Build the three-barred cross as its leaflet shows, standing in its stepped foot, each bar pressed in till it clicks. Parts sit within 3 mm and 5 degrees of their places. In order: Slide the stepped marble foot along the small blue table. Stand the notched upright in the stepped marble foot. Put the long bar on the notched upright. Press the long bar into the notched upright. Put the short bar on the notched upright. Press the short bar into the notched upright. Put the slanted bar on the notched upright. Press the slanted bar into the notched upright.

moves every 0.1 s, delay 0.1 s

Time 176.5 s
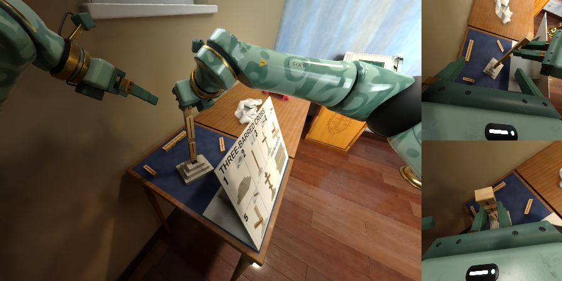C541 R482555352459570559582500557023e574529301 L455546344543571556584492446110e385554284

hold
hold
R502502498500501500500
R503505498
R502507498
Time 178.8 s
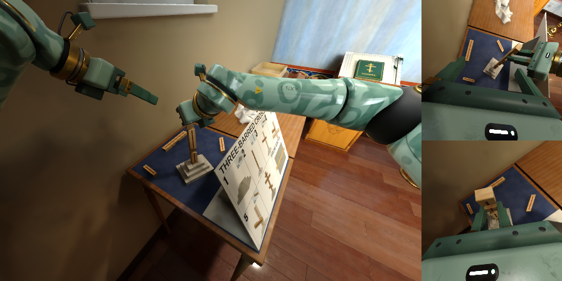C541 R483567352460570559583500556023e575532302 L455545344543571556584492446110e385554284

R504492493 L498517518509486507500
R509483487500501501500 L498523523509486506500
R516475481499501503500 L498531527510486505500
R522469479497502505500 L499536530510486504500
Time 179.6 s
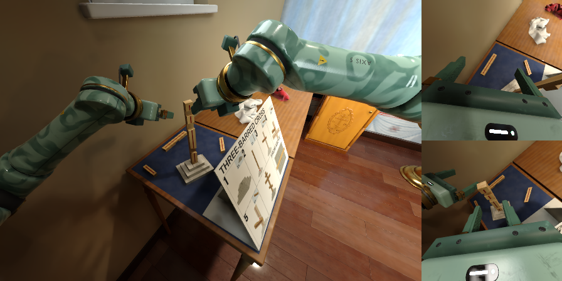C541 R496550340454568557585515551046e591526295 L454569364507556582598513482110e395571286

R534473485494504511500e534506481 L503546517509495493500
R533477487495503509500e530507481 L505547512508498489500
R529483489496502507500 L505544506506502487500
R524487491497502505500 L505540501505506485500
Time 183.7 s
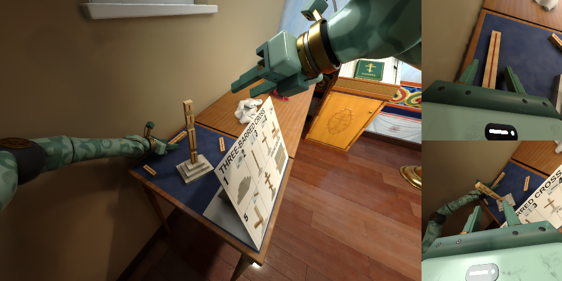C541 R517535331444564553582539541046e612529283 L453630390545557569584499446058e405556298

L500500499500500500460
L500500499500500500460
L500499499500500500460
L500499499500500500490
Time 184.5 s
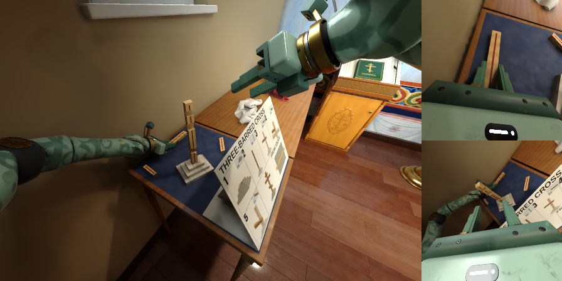C541 R517535331444564553582539541046e612529283 L452630390544557569584499446023e405556298

hold
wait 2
L501489499
L501476499
L502464497500501501500
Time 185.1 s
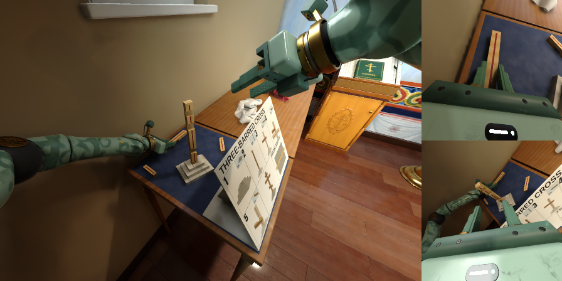C541 R517535331444564553582539541046e612529283 L453627390544557569585499447023e404555298

L506456493500501502500
L508452490500502506500e484470493
L510450489501503509500e489467494
L512450487502505511500e493464494
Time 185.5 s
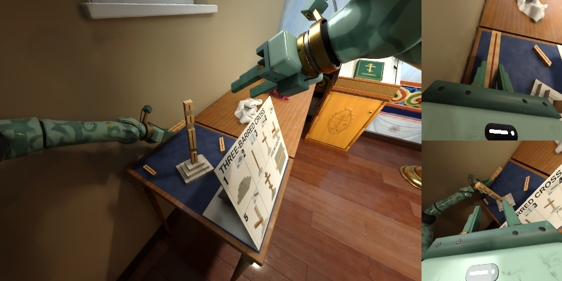C541 R517535331444564553582539541046e612529283 L455608388542559569583505445023e398543296

L513450486504505511500e496463494
L513452484504505511500e497465493
L514451484505505511500
L514451483506506511500
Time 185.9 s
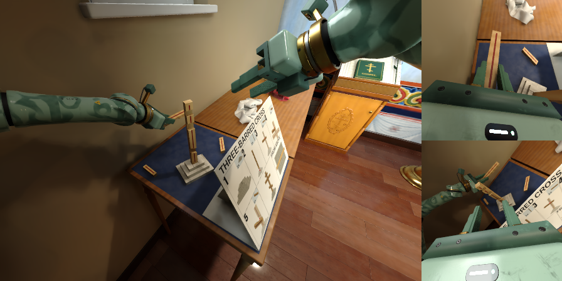C541 R517535331444564553582539541046e612529283 L460587382537562569577521440023e395528293

L515452482507507510500
L516453480509507509500
L517453479510507509500
L518454478512507508500
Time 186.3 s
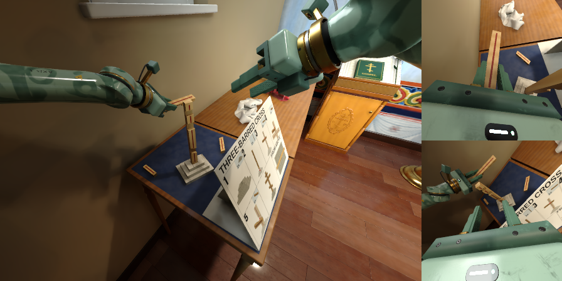C541 R517535331444564553582539541046e612529283 L467566374536558573566540437023e394517288

L518456477514508508500
L517461476515508507500
L517467476516507506500
L516472477516506505500
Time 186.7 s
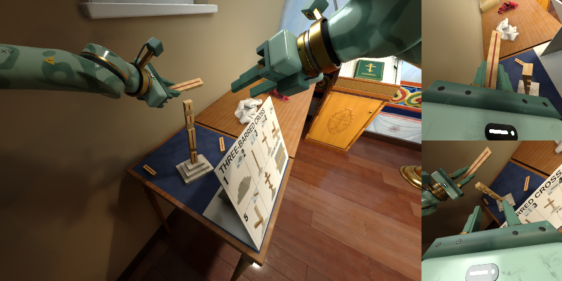C541 R517535331444564553582539541046e612529283 L474548364538546580554560440023e392510283

L515478478516506505500
L514485478517506505500
L514490478517505504500
L512496479518503504500
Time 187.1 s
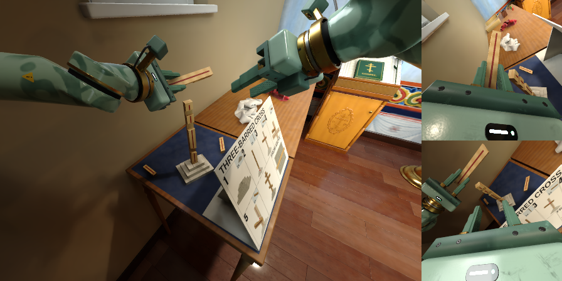C541 R517535331444564553582539541046e612529283 L480540354543528586544577453023e390510282

L511502479518503504500
L510509480517502505500
L509516480517501506500
L508526481517500508500
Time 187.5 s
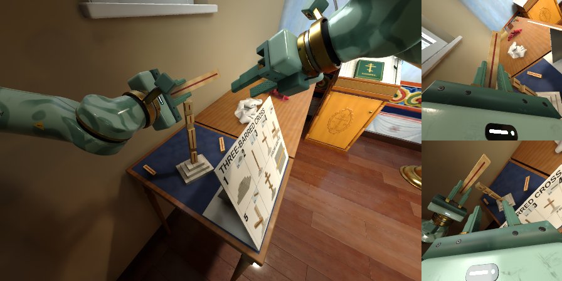C541 R517535331444564553582539541046e612529283 L485542346545508589536589474023e391517286

L506535483515499509500
L503542486513498511500
L500545490511498513500e514531514
L497543496507497513500e513522511
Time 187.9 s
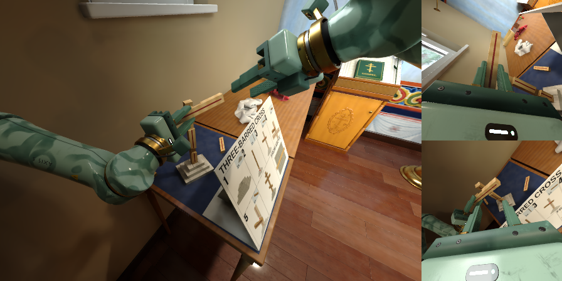C541 R517535331444564553582539541046e612529283 L487557339543495590523597494023e395530293

L495539501504497512500
L493531506501497512500
L492522509500497511500e499506500
L493512508499498508500e496505497
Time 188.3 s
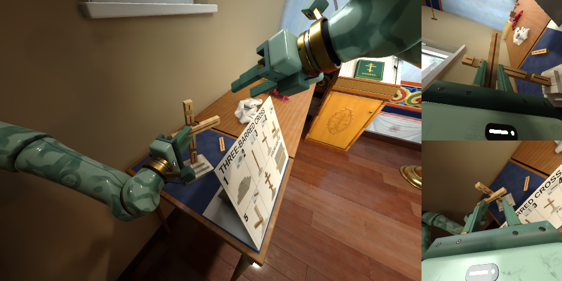C541 R517535331444564553582539541046e612529283 L484572340540498592505600500023e399538296

L496504504e495504497
L498500502500500501500
hold
hold
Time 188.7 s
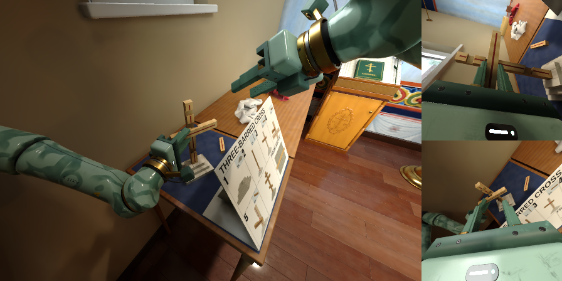C541 R517535331444564553582539541046e612529283 L483575342539500592499600500023e398539296

hold
L498498501
L497498503499500500500
L497497503
L496497503499500500500
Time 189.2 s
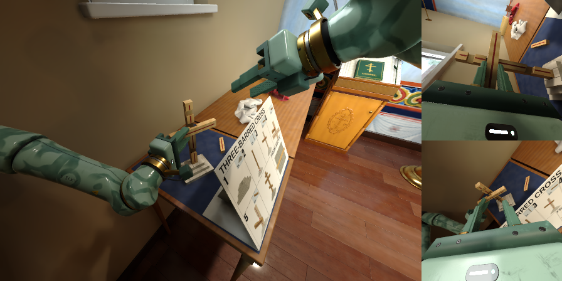C541 R517535331444564553582539541046e612529283 L482574343539501592499600499023e397539295

L496498505499500499500
L496499506
L496499506499500499500
L495499506e495501496
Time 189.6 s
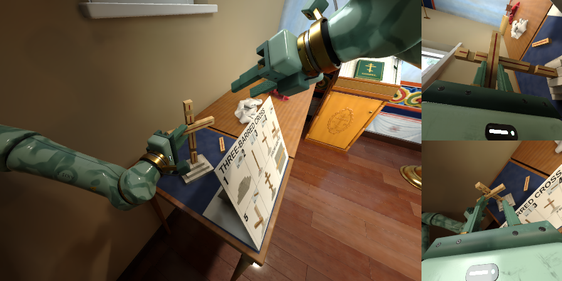C541 R517535331444564553582539541046e612529283 L480574345539502592500600498023e396537294

L495499506e493504495
L495499506e493504495
L496500506499500500500e496501497
L497500505
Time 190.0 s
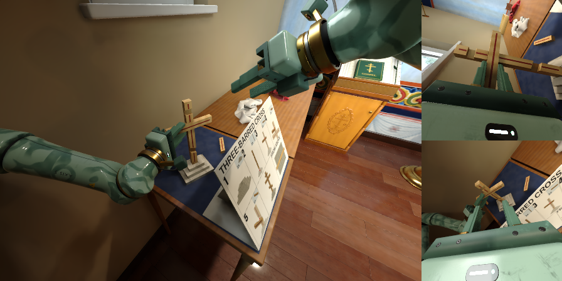C541 R517535331444564553582539541046e612529283 L478574348539502592501600497023e393538293

L499499501500500500500
L500499498502500501500
L501500497
L502500496502500501500
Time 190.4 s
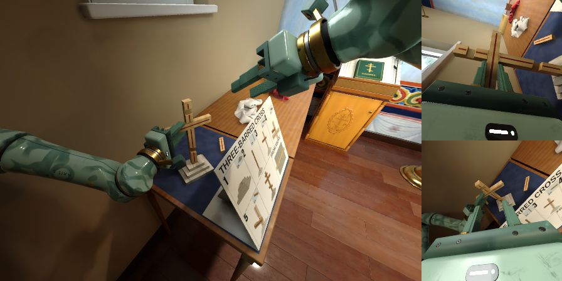C541 R517535331444564553582539541046e612529283 L478574349540502592500600498023e393538292

hold
hold
hold
L500499499500500500517
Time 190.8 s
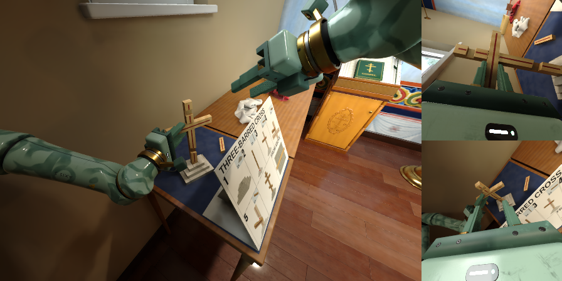C541 R517535331444564553582539541046e612529283 L479574348540501592499600499023e393539292

hold
hold
L500500500
L502500494
